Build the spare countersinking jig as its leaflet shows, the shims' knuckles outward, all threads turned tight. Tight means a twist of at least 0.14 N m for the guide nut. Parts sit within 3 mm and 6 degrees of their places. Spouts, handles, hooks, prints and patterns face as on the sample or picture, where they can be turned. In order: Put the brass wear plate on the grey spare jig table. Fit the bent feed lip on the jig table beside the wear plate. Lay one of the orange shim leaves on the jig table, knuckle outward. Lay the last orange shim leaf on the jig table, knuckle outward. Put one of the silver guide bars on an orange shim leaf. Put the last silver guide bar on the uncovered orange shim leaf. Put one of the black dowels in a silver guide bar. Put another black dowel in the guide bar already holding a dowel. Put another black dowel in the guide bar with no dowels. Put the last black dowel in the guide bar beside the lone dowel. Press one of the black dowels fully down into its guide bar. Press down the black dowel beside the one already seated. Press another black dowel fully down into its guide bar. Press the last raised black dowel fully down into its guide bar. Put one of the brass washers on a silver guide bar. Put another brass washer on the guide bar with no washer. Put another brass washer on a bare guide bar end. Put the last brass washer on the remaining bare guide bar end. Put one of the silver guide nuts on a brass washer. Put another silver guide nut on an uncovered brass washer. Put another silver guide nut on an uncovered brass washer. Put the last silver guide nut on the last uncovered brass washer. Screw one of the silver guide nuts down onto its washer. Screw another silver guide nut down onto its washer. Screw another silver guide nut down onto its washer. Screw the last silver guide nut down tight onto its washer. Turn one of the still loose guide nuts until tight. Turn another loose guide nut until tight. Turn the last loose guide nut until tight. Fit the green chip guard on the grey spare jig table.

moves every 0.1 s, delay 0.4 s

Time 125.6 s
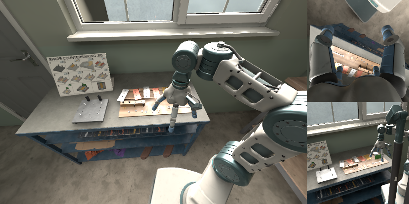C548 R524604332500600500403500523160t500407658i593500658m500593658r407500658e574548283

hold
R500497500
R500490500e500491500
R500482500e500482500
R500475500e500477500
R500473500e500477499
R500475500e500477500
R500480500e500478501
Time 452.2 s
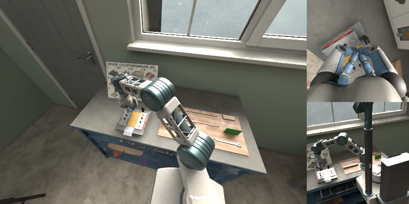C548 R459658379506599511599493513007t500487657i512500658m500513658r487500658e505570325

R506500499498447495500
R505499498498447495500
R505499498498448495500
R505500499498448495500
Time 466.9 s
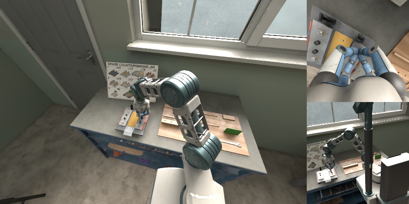C548 R481664374501599512594503466004t500488657i512500657m500512657r488500658e521561321

R501500500499445494500i499500500
R500500500500445494500m500499500
R500500500500444493500
R500500500499444493500
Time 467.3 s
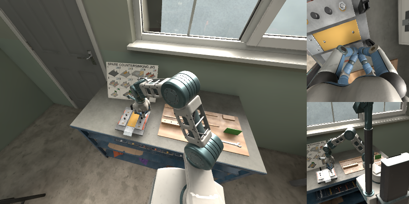C548 R481664374501599512589494544006t500488658i513500657m500513657r487500657e522561321

R500500500499445493500
R500500500499445493500
R500500500500444493500
R500500500500444494500
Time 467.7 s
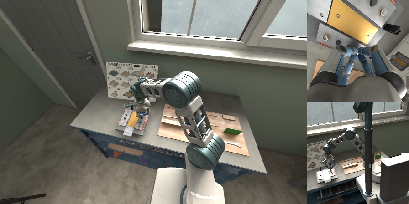C548 R481664374501599513538488592006t500487657i513500658m500513658r487500658e523562321

R500500500499445493500e504504500
R500500500499445493500
R501500500499444493500
R500500500500444493500
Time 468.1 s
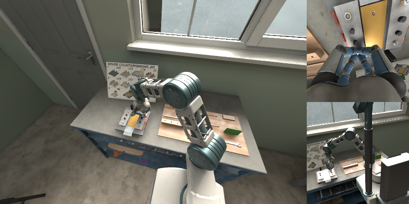C548 R481664374501599512449490585006t500487657i513500658m500513658r487500658e523562321

R500500500500445493500
R500500500499445494500
R500500499499444493500
R500500499500444493500
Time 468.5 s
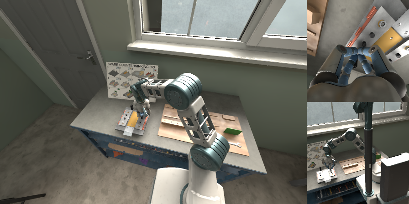C548 R481664374501599512402498521006t500487657i513500658m500513658r487500658e524564321

R500500500500445493500
R501500500499445493500
R500500500499444493500
R500500500500444494500
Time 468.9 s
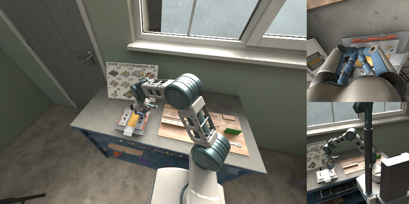C548 R481664374501599512412506452006t500487657i513500658m500513658r487500658e524564321

R500500500500445494500
R500500500500448494500
R500504500500467496500
R500507501500491499500
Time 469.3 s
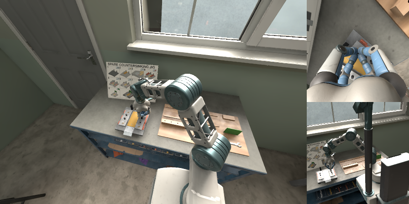C548 R481664374501599512476512404006t500487657i513500658m500513658r487500658e525564321

R501505501500521502500
R500503501500544505500t500501500
R500503501500554507500e502503501
R500503501501556507500
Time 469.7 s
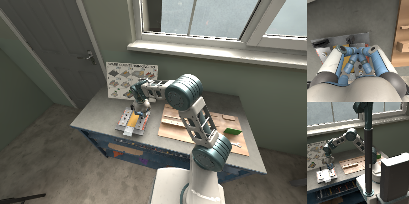C548 R481665374501599512543511410006t500487657i513500658m500513658r487500658e525565321

R500503500501557507500m500498499
R500503500500557507500i498500499m500497499r502500499
R500503501500557507500
R500503501500557507500t500502500
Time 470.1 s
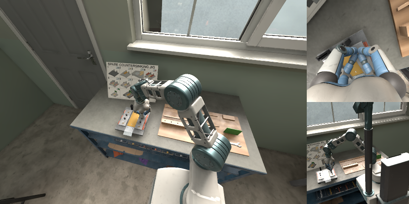C547 R481666374501599512495512401007t500487658i513500658m500513658r487500658e525565322

R500503500500557507500m500496498
R500503500500557507500i497500499r502500499
R500503501500557507500t500502499r503500499
R500503501500557507500
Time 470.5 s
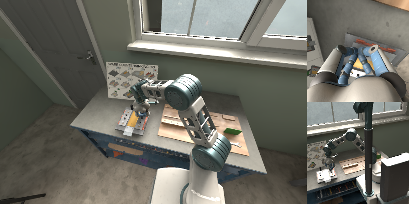C547 R481666374501599512423508436007t500487658i513500658m500514658r487500658e524565322

R500503500500557507500m500495498
R500503500500557507500
R500503501500556507500t500503499i497500499
R500503501500556506500e499501501
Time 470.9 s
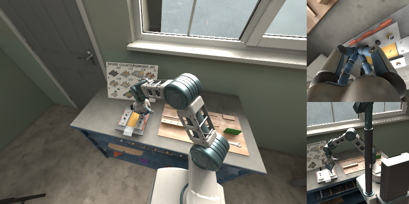C547 R481666374501599512401499513007t500487658i513500658m500513658r487500658e524564322

R500503501501557506500i496500499
R500503501501557507500t500503498
R500503501501557507500i496500498
R500504501500557507500
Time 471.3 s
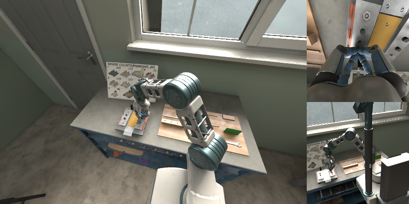C547 R481666374500599512450490586006t500487658i513500658m500513658r488500658e523563322

R500503501500557507500r503500499
R500503501501557507500
R500503501501557507500
R500503501501557507500t500503499m500495498e500501501
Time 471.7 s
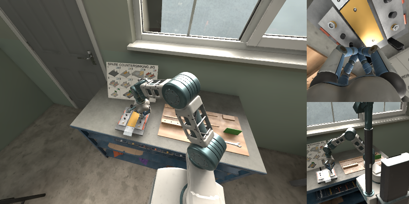C547 R481666374501599512519488597005t500488657i512500658m500512658r488500658e522563322

R500504501501557507500
R500503500501557507500
R500503500500556507500m500496498
R500504501500553507500
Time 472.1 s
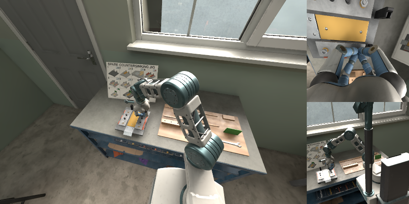C547 R481666374501599512590494543005t500488657i512500658m500512658r488500658e521562322

R500504501500534504500
R500503501500514501500
hold
hold
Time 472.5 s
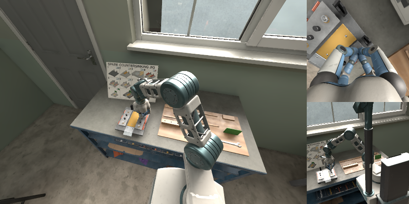C547 R481666374501599512593504465004t500488657i512500657m500512657r488500658e521561322

R500500500
R500496500500497500500
R500497500500478497500t500501499i498500499
R500498500500457495500t500500501i499500500m500499500r501500499
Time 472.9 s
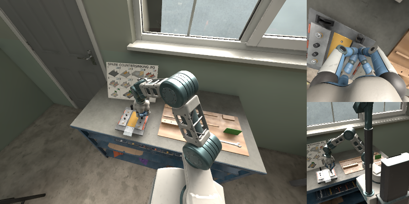C547 R481666374501599512584506446004t500488657i512500657m500512657r488500658e520561322

R500499500500447494500t500499500i501500500m500501500
R501500500499445493500i501500500r500500499
R501500500499445493500i499500500r501500500
R500500500499444493500i499500500m500499500
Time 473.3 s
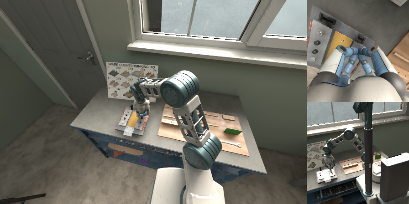C548 R481665374501599512590504458004t500488657i512500657m500512657r488500658e521561321

R500500500500444494500t500501500m500499500r501500500
R500500500500444494500
R500500500499445493500
R500500500499445493500
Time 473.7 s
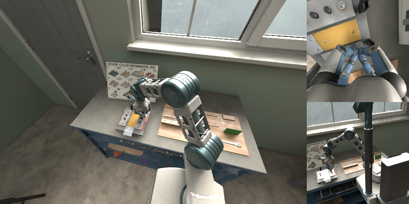C548 R481665374501599512590494544006t500487657i513500658m500513658r487500658e522561321

R500500500499444493500
R500500500500444493500
R500500500500445493500e504504499
R500500500499445493500
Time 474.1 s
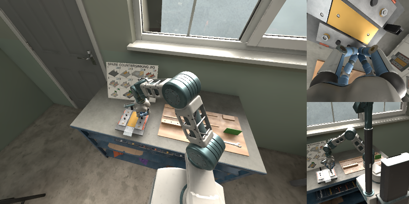C548 R481665374501599512538488592006t500487658i513500658m500513658r487500658e522562321

R501500499499444493500
R499500500499444494500
R500500500499445493500
R501500500500445493500
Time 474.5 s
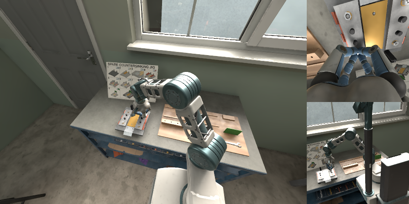C548 R481665374501599513458489590006t500488658i513500658m500513658r487500658e523563321

R500500500500444493500
R500500500499444493500
R500500500499445493500
R500500500500445494500
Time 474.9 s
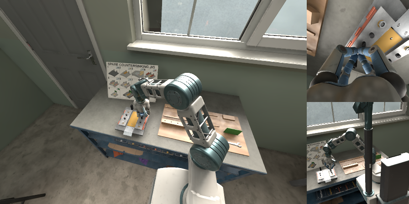C548 R481665374501599512405497531006t500488658i513500658m500513658r487500658e524563322

R500500499500444494500
R500500500499444493500
R500500500499445493500
R500500500500445493500
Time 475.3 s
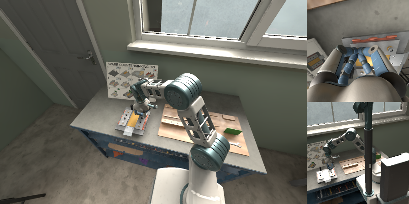C548 R481665374501599512418508444006t500488658i513500658m500513658r487500658e525564321

R501500500500444493500
R500500500500448494500
R500504500500467496500
R500506501500491499500
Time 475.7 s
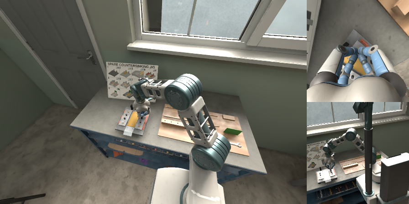C548 R481665374501599511475511404006t500488658i513500658m500513658r487500658e525564322

R500505501500521503500
R500504501500544506500e501503502
R500504500500554506500i499500499e500503501
R500503500500556506500m500498499
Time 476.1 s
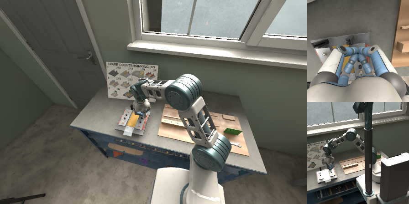C548 R481665374501599512544511411006t500488658i513500658m500513658r487500658e524565322

R500503501501557507500
R501503501501557507500i498500499m500497499
R500503500500557507500r502500499
R500503500500557507500
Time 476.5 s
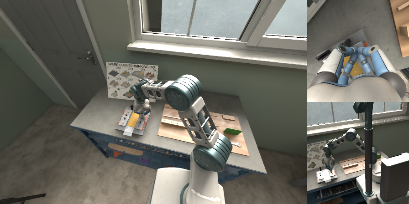C547 R481666374501599512485512402007t500487658i513500658m500513658r487500658e524565322

R500503501500557507500i497500499
R500503501500557507500t500502499m500496498
R500503500500557507500
R500503500500557507500r502500499
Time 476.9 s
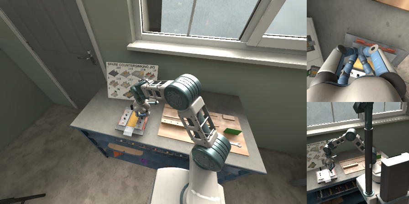C547 R481666374501599512423508436007t500487658i513500658m500513658r487500658e524565322

R500503500500557507500m500496498r503500499
R500503501500557507500i497500499m500495498e501502501
R500503501500557507500
R500503501501557507500i496500499
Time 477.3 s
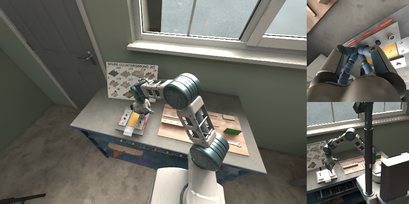C547 R481666374501599512401499513007t500487658i513500658m500513658r487500658e523564322

R500503500501557506500
R500503500500556507500t500503499i496500498r503500498
R500503501500556507500
R500503501500557507500i496500498
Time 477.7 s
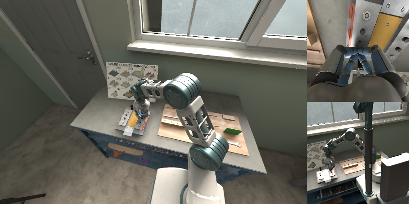C547 R481666374500599512442491581006t500487657i513500658m500513658r488500658e523564322

R500503501501557507500
R500503501501557507500
R501503501501557507500
R500503501500557507500
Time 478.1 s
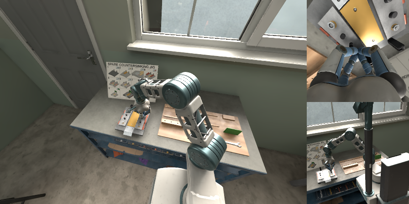C547 R481666374501599512529488595005t500488657i512500658m500512658r488500657e522563322

R500503500500557507500r504500499
R500503500501557507500e499501501
R500503500501557507500m500495498
R500503501500553506500
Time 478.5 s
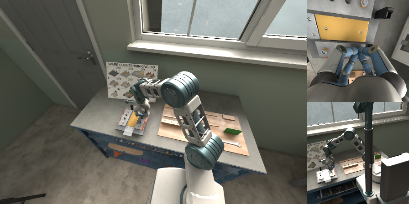C547 R481666374501599512585493552005t500488657i512500658m500512658r487500657e521562322

R500504501500534504500
R500503501500514502500m500496498
hold
R500504501500501500500i497500498
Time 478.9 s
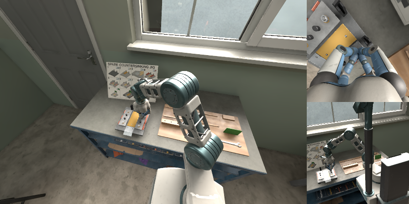C547 R481666374501599512596503474005t500488657i512500658m500512658r488500658e521562322

R500503501
R500499500t500502500
R500496500500497499500
R500497500500478497500i499500500r503500499
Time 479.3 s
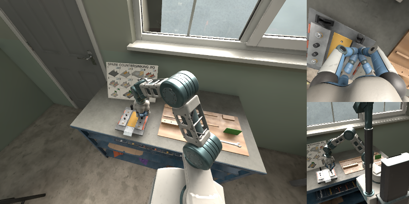C547 R481666374500599512584506446005t500488657i512500658m500512657r488500658e520561322

R500498500500457495500t500500499i499500500m500499499r501500499
R501499500499447494500i500500501m500501500r500500499
R500500500499445493500
R500500500500445493500
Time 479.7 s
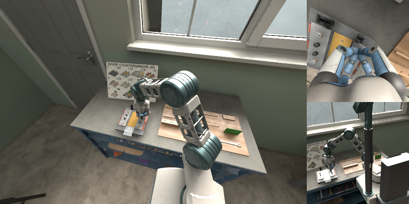C548 R481665374501599512585505448004t500488658i512500657m500512657r488500658e521561321

R500500500500445494500i499500499m500499500r501500500
R501500500499444494500
R500500500499444493500
R499500500500444493500
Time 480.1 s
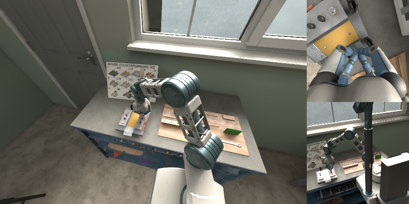C548 R481665374501599512599497515006t500488657i513500658m500513657r487500657e521561321

R500500500500445493500
R501500500499445493500
R500500500499444493500
R500500500499444493500
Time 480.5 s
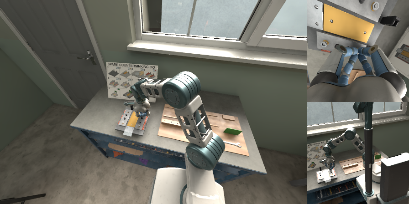C548 R481665374501599512556490582006t500488657i513500658m500513658r487500658e522562321

R501500500499445493500e504504500
R500500500499445493500
R500500500500444494500
R499500500500444494500
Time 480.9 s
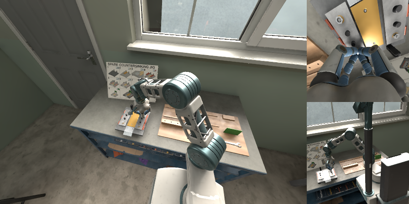C548 R481665374501599512477488597006t500488657i513500658m500513658r487500658e523562321

R500500500500445493500
R501500500499445493500
R500500500499444493500
R500500500500444493500
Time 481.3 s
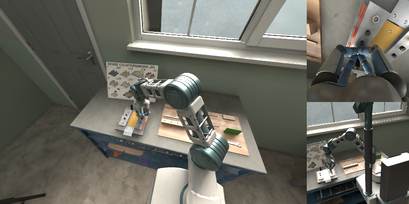C548 R481665374501599512413495550006t500488657i513500658m500513658r487500658e524563321

R500500500500445493500
R500500499499445493500
R500500500499445493500
R500500500500444494500
